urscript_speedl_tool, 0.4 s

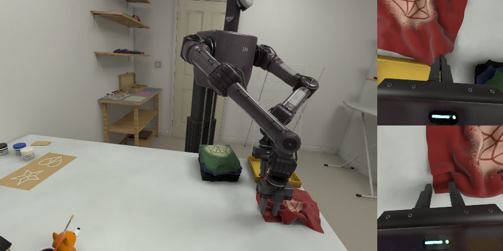R 335 520 564, 0 100 -1, 100 0 -5, 34. L 378 481 753, 0 97 -23, -100 1 5, 2. Base. Camera 548, 2 34 94, 100 -7 0

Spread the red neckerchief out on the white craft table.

speedl(in_tool([-0.019, 0.011, 0.012, 0.00, 0.00, 0.00]), a=5) # right
rq_move(176) # right
speedl(in_tool([0.000, 0.000, 0.000, 0.00, 0.00, 0.00]), a=5) # left
rq_move(245) # left
set_base([0.000, 0.000, 0.000])
